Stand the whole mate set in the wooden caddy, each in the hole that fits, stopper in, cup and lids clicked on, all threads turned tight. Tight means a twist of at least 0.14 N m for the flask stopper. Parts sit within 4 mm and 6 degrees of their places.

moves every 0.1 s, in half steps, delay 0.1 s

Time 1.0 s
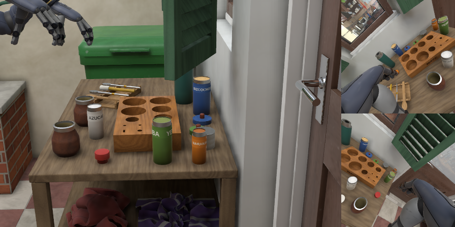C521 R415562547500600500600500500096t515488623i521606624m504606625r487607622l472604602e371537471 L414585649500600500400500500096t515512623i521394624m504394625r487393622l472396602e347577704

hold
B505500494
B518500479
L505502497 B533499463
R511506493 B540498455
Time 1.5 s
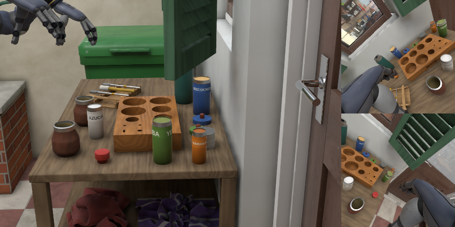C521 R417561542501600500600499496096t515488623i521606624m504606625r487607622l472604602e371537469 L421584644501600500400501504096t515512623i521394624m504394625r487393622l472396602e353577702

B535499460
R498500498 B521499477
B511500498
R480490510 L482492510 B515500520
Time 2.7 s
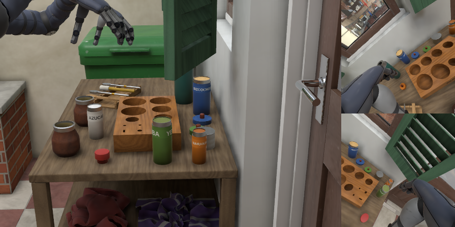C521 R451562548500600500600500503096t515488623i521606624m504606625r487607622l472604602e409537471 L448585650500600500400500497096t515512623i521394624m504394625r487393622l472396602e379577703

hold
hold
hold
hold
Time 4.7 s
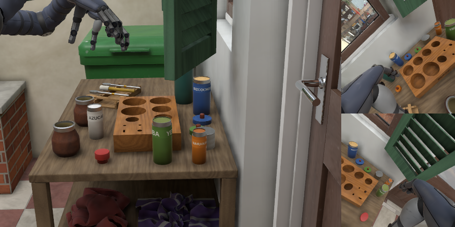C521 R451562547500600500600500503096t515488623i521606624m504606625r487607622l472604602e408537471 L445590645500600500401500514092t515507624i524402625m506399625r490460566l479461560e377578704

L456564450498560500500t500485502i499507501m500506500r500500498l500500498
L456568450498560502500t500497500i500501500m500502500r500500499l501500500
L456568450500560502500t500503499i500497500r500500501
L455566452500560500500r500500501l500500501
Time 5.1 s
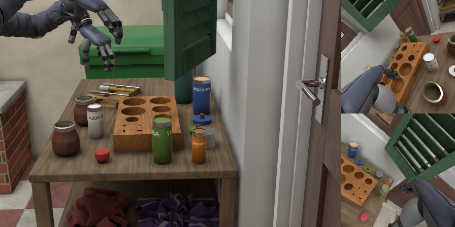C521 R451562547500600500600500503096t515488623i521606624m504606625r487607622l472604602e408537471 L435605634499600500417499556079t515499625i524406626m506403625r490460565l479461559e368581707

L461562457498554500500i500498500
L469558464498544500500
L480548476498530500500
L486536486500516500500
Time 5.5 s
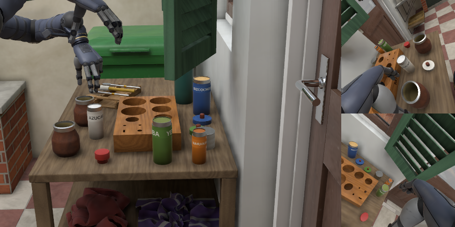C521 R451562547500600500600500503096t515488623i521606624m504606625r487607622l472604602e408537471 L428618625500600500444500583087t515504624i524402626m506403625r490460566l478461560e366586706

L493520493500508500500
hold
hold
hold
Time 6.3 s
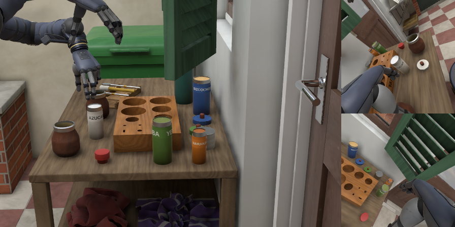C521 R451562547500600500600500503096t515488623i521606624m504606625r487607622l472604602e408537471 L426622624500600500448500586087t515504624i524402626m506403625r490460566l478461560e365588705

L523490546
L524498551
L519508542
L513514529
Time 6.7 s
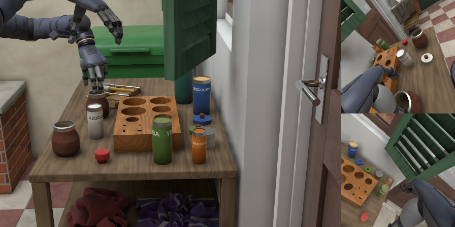C521 R451562548500600500600500503096t515488623i521606624m504606625r487607622l472604602e408537471 L432620635500600500448500586087t515504624i524402626m506403625r490460566l478461560e363584708

L508510513
hold
L500500500
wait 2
L505500509
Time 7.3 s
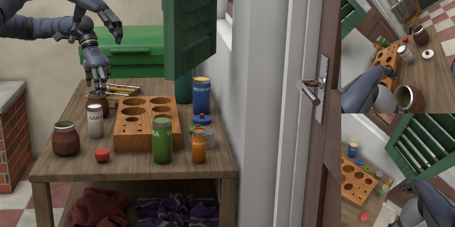C521 R451562547500600500600500503096t515488623i521606624m504606625r487607622l472604602e408537471 L433622637500600500448500586087t515504624i524402626m506403625r490460566l478461560e361584708

L507500517
L506500513
hold
hold
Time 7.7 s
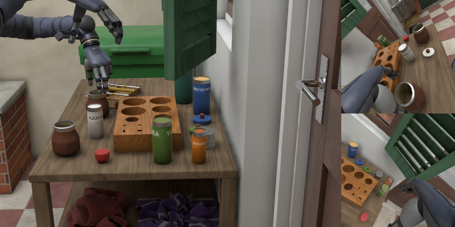C521 R451562547500600500600500503096t515488623i521606624m504606625r487607622l472604602e408537471 L434622640500600500448500586087t515504624i524402626m506403625r490460566l478461560e361583708

hold
L498508498t500495500i500504500m500505500
L498518498
L498526498t500495500i500504500m500505500
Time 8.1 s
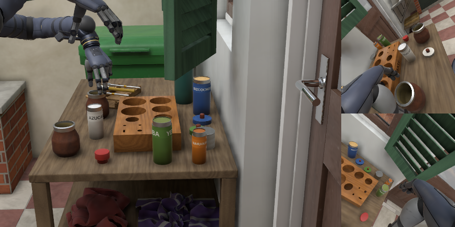C521 R451562547500600500600500503096t515488623i521606624m504606625r487607622l472604602e408537471 L434623639500600500448500586082t515502624i524405626m506405625r490460566l478461560e361583708

L500526500t500495500i500504500m500505500
L500524500t500495500i500504500m500505500
L500522500t500495500i500504500m500505500
Lt500495500i500504500m500505500
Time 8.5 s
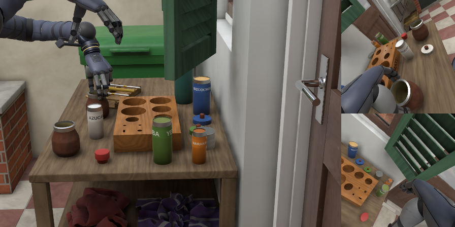C521 R451562547500600500600500503096t515488623i521606624m504606625r487607622l472604602e408537471 L434629639500600500448500586069t515495624i524410626m506412625r490460566l478461560e360585708

L498504500t500495500i500504500m500505500
Lt500496500i500504500m500505500
Lt500496500i500504500m500505500
Lt500496500i500504500m500505500
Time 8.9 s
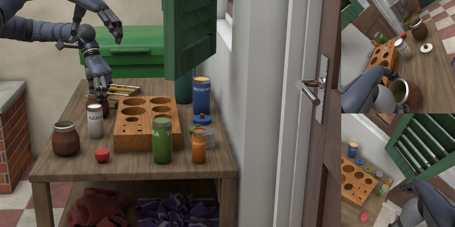C521 R451562547500600500600500503096t515488623i521606624m504606625r487607622l472604602e408537471 L434630639500600500448500586060t515490624i524414626m506417625r490460566l478461560e360585708

Lt500496500i500504500m500505500
Lt500496500i500505500m501500500
Lt500501500i500505500
Li500505500
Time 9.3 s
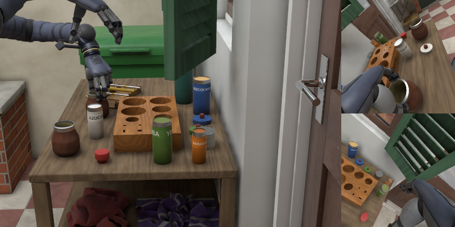C521 R451562547500600500600500503096t515488623i521606624m504606625r487607622l472604602e408537471 L434630639500600500448500586054t515488624i524420626m506419626r490460566l478461560e360585708

Lt500496500i500502500m500503500
Lt501486499i499504499m499506499r500500498l500500498
Lt501477497i499508499m499510498r500500497l501500497
Lt501477496i499510498m500510497r500500497
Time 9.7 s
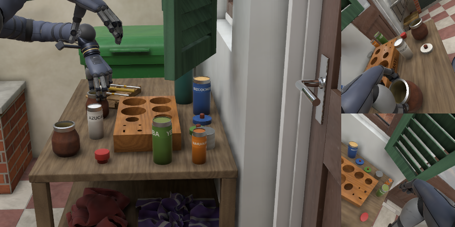C521 R451562547500600500600500503096t515488623i521606624m504606625r487607622l472604602e408537471 L434630639500600500448500586052t515487625i523421625m506420625r490460565l478461559e360585708

Lt501477496i499512498m500512497r500500497l501499497
Lr500500497
Lr500500497l501500498
L500496500r500500497l500500498
L504476499
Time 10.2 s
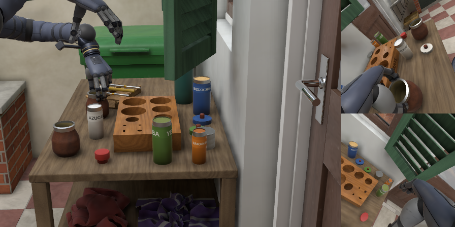C521 R451562547500600500600500503096t515488623i521606624m504606625r487607622l472604602e408537471 L434630639500600500448500586050t515486624i524421625m506420625r490460561l479460555e360585708

L508452499r500499497l500500498
L512436498
L523428498l500499498
L539432496
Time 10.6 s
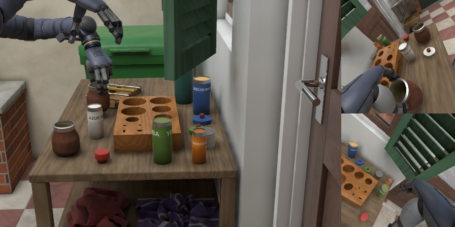C521 R451562547500600500600500503096t515488623i521606624m504606625r487607622l472604602e408537471 L436621639500600500448500586050t515486624i524421625m506421625r490459558l479460553e362584708

L557442497r499499499
L572460496
L582478495
L582494493r500498499l500499499
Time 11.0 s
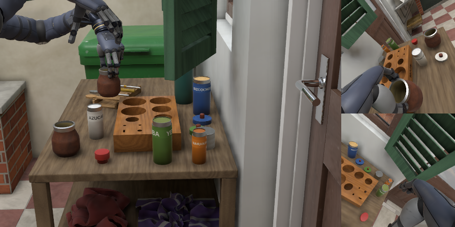C521 R451562547500600500600500503096t515488623i521606624m504606625r487607622l472604602e408537471 L447609639500600500448500586050t515486624i524421625m506421625r490459557l478459551e376587702

L576502494
L560512496
L539520498
L520526499e507504493
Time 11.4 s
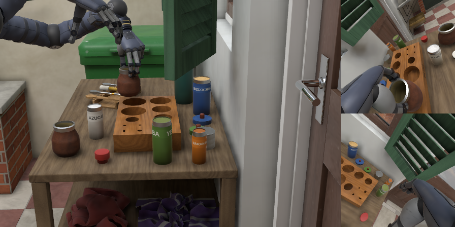C521 R451562547500600500600500503096t515488623i521606624m504606625r487607622l472604602e408537471 L464609638499600500448500586050t515486624i524421625m506421625r490457556l478458551e389589693

L508524499
L502514500
hold
hold
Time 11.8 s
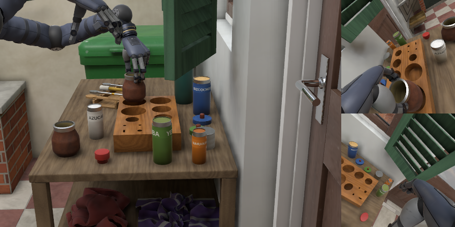C521 R451562547500600500600500503096t515488623i521606624m504606625r487607622l472604602e408537471 L467614637500600500448500586050t515486624i524421625m506421625r490457556l478458551e390590692

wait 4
L500500498
L500504498
L498510498
L498512500
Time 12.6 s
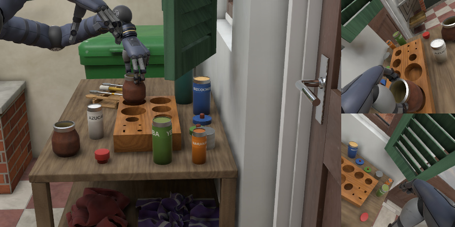C521 R451562547500600500600500503096t515488623i521606624m504606625r487607622l472604602e408537471 L467614637500600500448500586050t515486624i524421625m506421625r490457556l478458551e389590692

L500510500
L500510500
L498510500
L498510500
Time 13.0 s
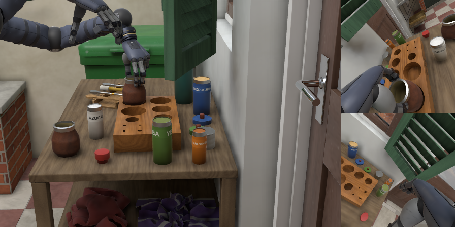C521 R451562547500600500600500503096t515488623i521606624m504606625r487607622l472604602e408537471 L467617637500600500448500586050t515486624i524421625m506421625r490457556l478458551e389591692

L498510500
L500510500500500498500
L500510500
L498510500
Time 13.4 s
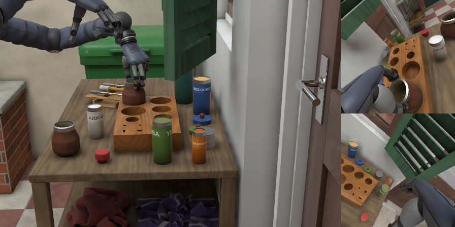C521 R451562547500600500600500503096t515488623i521606624m504606625r487607622l472604602e408537471 L466620637500600500448500586050t515486624i524421625m506421625r490457556l478458551e388592692

L498510500
L498510500
L500510500
L500508500
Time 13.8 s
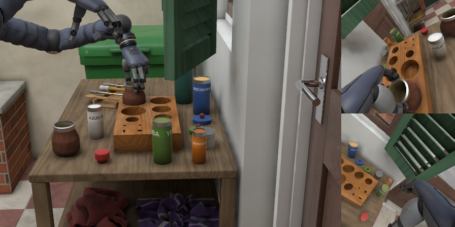C521 R451562547500600500600500503096t515488623i521606624m504606625r487607622l472604602e408537471 L466622637501600500448500586050t515486624i524421625m506421625r490457556l478458551e387593692

L500508500
L500510500
L500512500
L498510500
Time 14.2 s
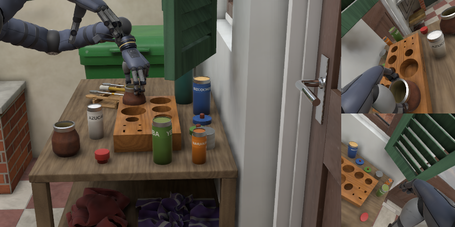C521 R451562547500600500600500503096t515488623i521606624m504606625r487607622l472604602e408537471 L466624637501600500448500586050t515486624i524421625m506421625r490457556l478458551e387594692

L498510500
hold
hold
hold
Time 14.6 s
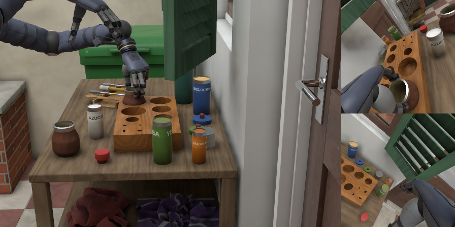C521 R451562547500600500600500503096t515488623i521606624m504606625r487607622l472604602e408537471 L466626637501600500448500586052t515487625i523421626m506420625r490457556l478458551e386595692

Lt501489499i499506500m500506499
L500498500t500499500i500500501m500501500
Lt500502500i500499500m500498500
Lt500503500i500498500m500497500
Lt500503500i500496499m500496500
Lt500507500i500492500m500493500r500501502l500501501
Lt500511500i500488500m500489500r500504504l501502505
Lt500509500r500501505l500501504
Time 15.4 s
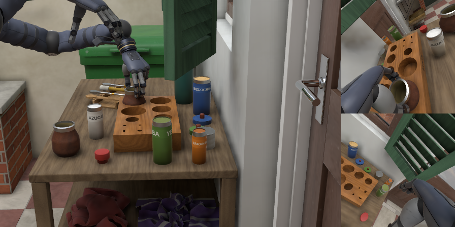C521 R451562547500600500600500503096t515488623i521606624m504606625r487607622l472604602e408537471 L466626637501600500448500586064t515493625i524414626m506414625r490458557l478459551e386595692

L500496500r500501503l501502504
L500486500r500499505l501501504
L500474498l501501504
L500468500
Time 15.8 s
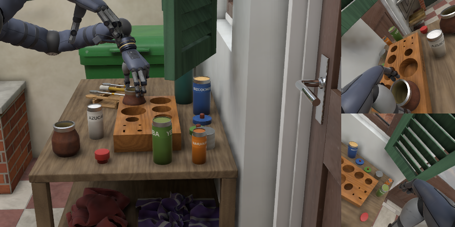C521 R451562547500600500600500503096t515488623i521606624m504606625r487607622l472604602e408537471 L466624637501600500448500586079t515500625i524407626m506407625r490459563l479461557e387595692

L500468500r500500502
L500480500l500500501
Lr500501501
Lr500501501
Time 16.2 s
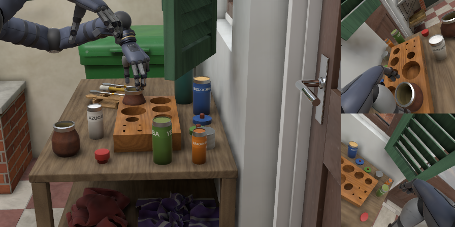C521 R451562547500600500600500503096t515488623i521606624m504606625r487607622l472604602e408537471 L466619637501600500448500586079t515500625i524407626m506407625r490460566l479461560e388592692

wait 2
Lt500501500i499498500m500506499
Lt500505500i496494500m499527491
Lt500509499i494490499m499541473
Lt500510498i493491498m500540460
Li497494499m499523462
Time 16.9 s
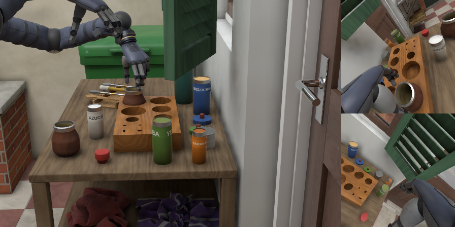C521 R451562547500600500600500503096t515488623i521606624m504606625r487607622l472604602e408537471 L466619637501600500448500586074t515505624i520400625m506434615r490460566l479461560e388593692

Lt500504499i497497499m501509476
hold
Lm501500496
hold
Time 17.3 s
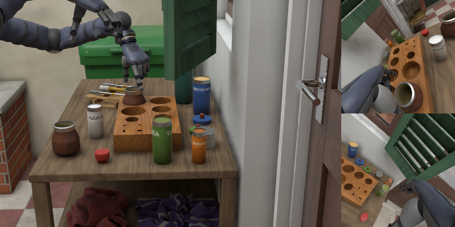C521 R451562547500600500600500503096t515488623i521606624m504606625r487607622l472604602e408537471 L466619637501600500448500586072t515512623i516394624m506457576r490460566l479461560e388593692

L497498504500502498500t500490501i499504501
L490486525503510494500t500482502i499511502
L480478549506520489500t500484501i500512501
L470480572507532481500t500487500i500513500
